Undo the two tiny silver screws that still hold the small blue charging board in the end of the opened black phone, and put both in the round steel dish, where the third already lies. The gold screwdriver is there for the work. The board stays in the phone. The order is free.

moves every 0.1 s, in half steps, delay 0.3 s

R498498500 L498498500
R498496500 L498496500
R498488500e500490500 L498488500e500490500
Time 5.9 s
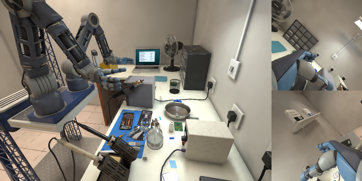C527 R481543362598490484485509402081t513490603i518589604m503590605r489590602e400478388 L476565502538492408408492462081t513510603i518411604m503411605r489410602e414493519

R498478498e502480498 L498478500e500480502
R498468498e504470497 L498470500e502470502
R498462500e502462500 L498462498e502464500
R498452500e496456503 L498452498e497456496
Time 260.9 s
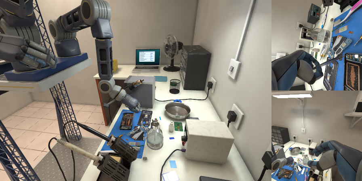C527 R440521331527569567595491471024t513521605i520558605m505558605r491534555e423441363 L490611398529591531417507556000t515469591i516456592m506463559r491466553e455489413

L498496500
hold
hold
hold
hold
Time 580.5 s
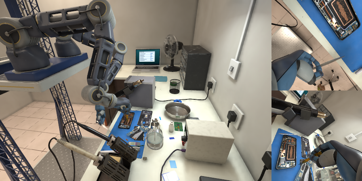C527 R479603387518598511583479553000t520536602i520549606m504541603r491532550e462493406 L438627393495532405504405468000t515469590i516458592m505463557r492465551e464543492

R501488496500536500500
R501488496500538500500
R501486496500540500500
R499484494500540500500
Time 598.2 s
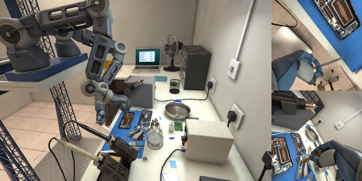C527 R478600387520598506593479531000t520536602i520549606m504541603r491532550e461490410 L438627393495531405504405469000t515469590i516458592m506463558r492465550e464543492

R498508502500472500500
R498508502500472500500e502524500
R498506502500474500500
R498506502500476500500
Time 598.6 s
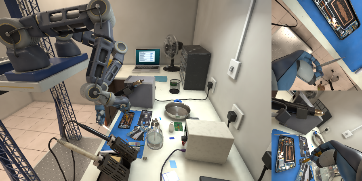C527 R478602388517598511583480552000t520536602i520549606m504541603r491532550e462494408 L438627393495531405504405468000t515469590i516458592m506463558r492465550e464543492

R498506500500480500500
R498506498500482500500
R500504500500484500500
R500504500500488500500
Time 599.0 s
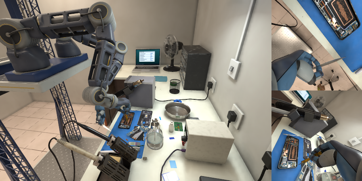C527 R478604389515598514573480565000t520536602i520549606m504541603r491532550e462497408 L438627393495531405504405468000t515469590i516458592m506463558r492465550e465543492

R500502500500492500500
hold
hold
R498498500500482498500
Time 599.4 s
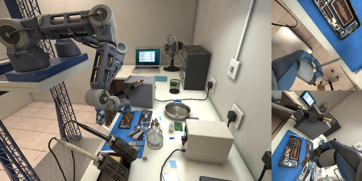C527 R478605388513598515565480573000t520536602i520549606m504541603r491532550e462499407 L438627393495531405504405468000t515469590i516458592m506463558r492465550e465543492

R500500498500462498500
R502502498500442500500e502532498
R504502499500428500500
R504504499500414500500e499546506
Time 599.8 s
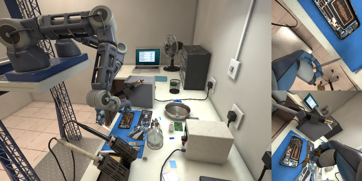C527 R478606388512598517554479582000t520536602i520549606m504541603r491532550e462501406 L438627393495531405504405468000t515469590i516458592m506463558r492465550e465543492

R504504499500408500500
R504504501500404500500
R504504501500406500500
R502504502500412500500e493548521
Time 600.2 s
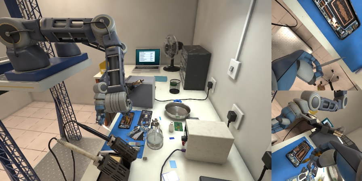C527 R479607388502598520505479598000t520536602i520549606m504541603r491532550e462508407 L438627393495531405504405468000t515469590i516458592m506463558r492465550e464543492

R503502504500420500500
R501502504500436500500e497518510
R501502504500452500500
R500502500500474500500
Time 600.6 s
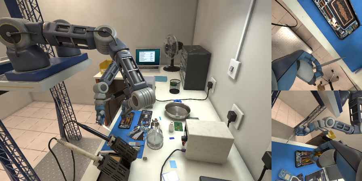C527 R479608388487598516437479574000t520536602i520549606m504541603r491532550e461519411 L438627393495531405504405468000t515469590i516458592m506463558r492465550e464543492

hold
hold
hold
hold
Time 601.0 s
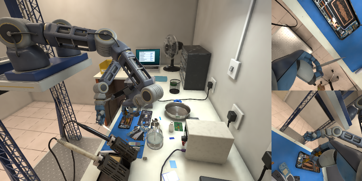C527 R480609389483598513421479558000t520536602i520549606m504541603r491532550e461521412 L438627393495531405504405468000t515469590i516458592m506463558r492465550e464543492

R498500502
hold
R498500500
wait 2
R498500500
R498502500
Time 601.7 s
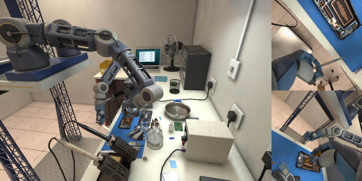C527 R480609389483598513422479558000t520536602i520549606m504541603r491532550e461521412 L438627393495531405504405468000t515469590i516458592m506463558r492465550e464543492

hold
hold
R498498500
R498498498
R498496498
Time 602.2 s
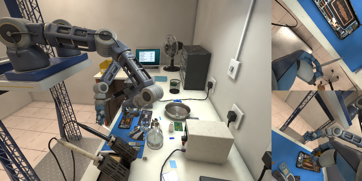C527 R480609389483598513422479558000t520536602i520549606m504541603r491532550e461521412 L438627393495531405504405468000t515469590i516458592m506463558r492465550e464543492

hold
hold
hold
R498500500
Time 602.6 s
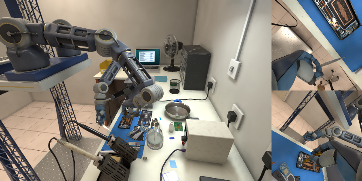C527 R480609388483598513422479558000t520536602i520549606m504541603r491532550e461521412 L438627393495531405504405468000t515469590i516458592m506463558r492465550e464543492

hold
R498500500
hold
hold
hold
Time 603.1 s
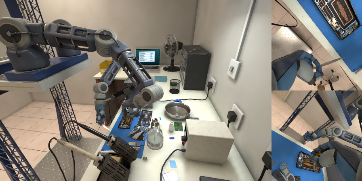C527 R480609388483598513422479558000t520536602i520549606m504541603r491532550e461521412 L438627393495531405504405468000t515469590i516458592m506463558r492465550e464543492

R496498501
hold
hold
hold
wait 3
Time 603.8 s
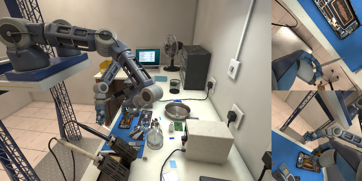C527 R479609389483598513422479558000t520536602i520549606m504541603r491532550e461521412 L438627393495531405504405468000t515469590i516458592m506463558r492465550e464543492

R498500500
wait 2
R498498500
hold
R498496500
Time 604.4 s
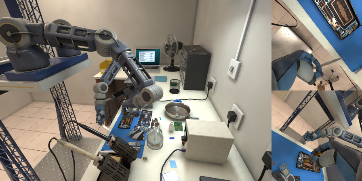C527 R479609389483598513422479558000t520536602i520549606m504541603r491532550e461521412 L438627393495531405504405468000t515469590i516458592m506463558r492465550e464543492

R498494500
hold
hold
hold
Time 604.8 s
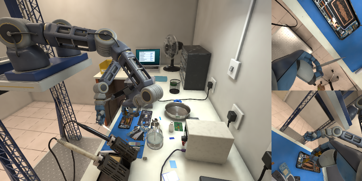C527 R479608389483598513422479558000t520536602i520549606m504541603r491532550e461520413 L438627393495531405504405468000t515469590i516458592m506463558r492465550e464543492

hold
R498500500
hold
R498500500
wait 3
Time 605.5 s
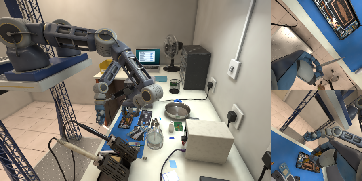C527 R479609389483598513422479558000t520536602i520549606m504541603r491532550e461520413 L438627393495531405504405468000t515469590i516458592m506463558r492465550e464543492

hold
R498500500
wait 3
R498500500
hold
hold
R498500500500506498500
R498500500500512498500
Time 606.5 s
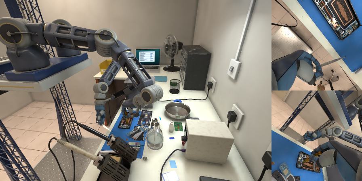C527 R479609389483598513422479558000t520536602i520549606m504541603r491532550e461521412 L438627393495531405504405468000t515469590i516458592m506463558r492465550e464543492

R498500498500520500500
R496502499500526500500
R496502499500536500500
R496500499500548500500
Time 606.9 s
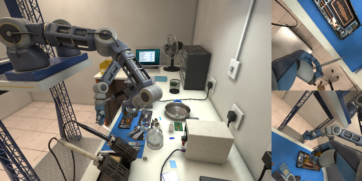C527 R479609389485598514427479565000t520536602i520549606m504541603r491532550e461520411 L438627393495531405504405469000t515469590i516458592m506463558r492465550e464543492

R496500499500566500500
R494500499500580500500
R494500499500584500500
R492500499500584500500
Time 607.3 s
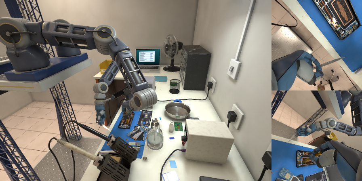C527 R479609388490598518448479583000t520536602i520549606m504541603r491532550e461517408 L438627393495531405504405469000t515469590i516458592m506463558r492465550e464543492

R492500499500586500500e502462486
R492500501500586500500e501466494
R492500503500586500500e500468498
R494500503500586500500
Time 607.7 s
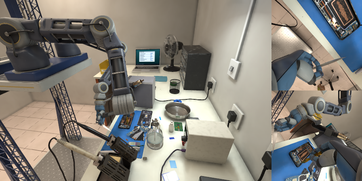C527 R479609388502598521508479598000t520536602i520549606m504541603r491532550e462509403 L438627393495531405504405469000t515469590i516458592m506463558r492465550e464543492

R494500503500584500500
R495500505500584500500e499474508
R495500507500586500500
R495500507498586500500
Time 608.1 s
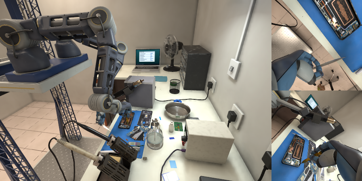C527 R478609389515598515570479568000t520536602i520549606m504541603r491532550e462499402 L438627393495531405504405469000t515469590i516458592m506463558r492465550e465543492

R497500505498584500500
R499500506500584500500e497482537
R499500506500584500500
R501500506498586500500
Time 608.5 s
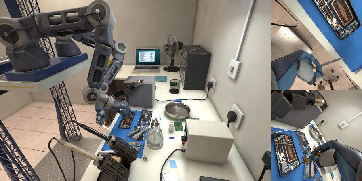C527 R478609389520598503597479512000t520536602i520549606m504541603r491532550e462494406 L438627393495531405504405469000t515469590i516458592m506463558r492465550e464543492

R503500504498586500500
R503500506498584500500
R503500506498584500500
R505500505500582498500e494494525
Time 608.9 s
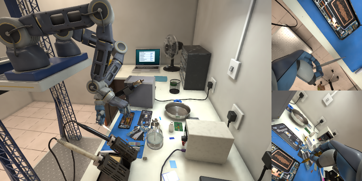C527 R478609390518598490585480452000t520536602i520549606m504541603r491532550e461490415 L438627393495531405504405469000t515469590i516458592m506463558r492465550e464543492

R505500505500582498500e500500498
R506500501500582500500
R506500501500582500500
R506500501500582502500
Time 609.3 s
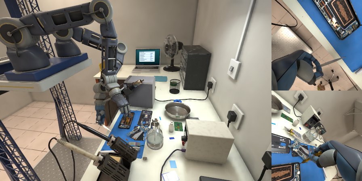C527 R478609390509598481541479411000t520536602i520549606m504541603r491532550e459488420 L438627393495531405504405468000t515469590i516458592m506463558r492465550e464543492

R504500499500576502500
R504500497500566502500
R504500497500552500500
R503500495500538500500
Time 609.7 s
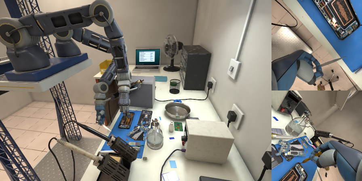C527 R479609391497598480484480403000t520536602i520549606m504541603r491532550e461492412 L438627393496531405504405468000t515469590i516458592m506463558r492465550e464543492

R501500496500520500500
hold
hold
R501500496498494500500
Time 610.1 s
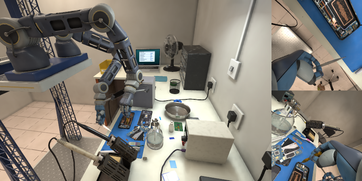C527 R479609391491598482457480412000t520536602i520549606m504541603r491532550e462495407 L438627393495531405504405468000t515469590i516458592m506463558r492465550e464543492

R499500496498488500500
R499500496500480500500
R498500498500472500500
R498500498498460500500
